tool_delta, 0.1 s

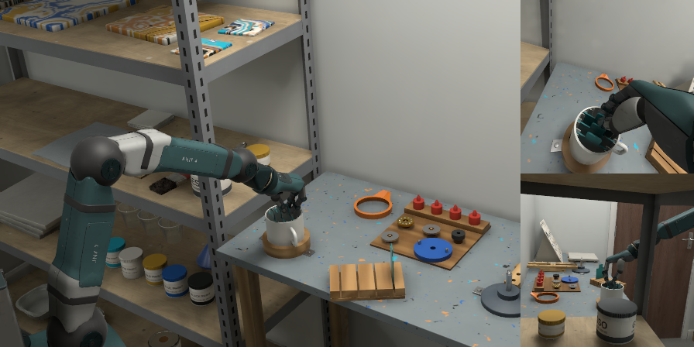R -28 967 1677, -5 94 33, 94 -7 35, 0, tips 15 40 124, 24 53 125, 6 53 125. Base. Camera 1074, -4 46 89, 100 10 0

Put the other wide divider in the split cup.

R500502499500500500500t500498500i500502500m500502500
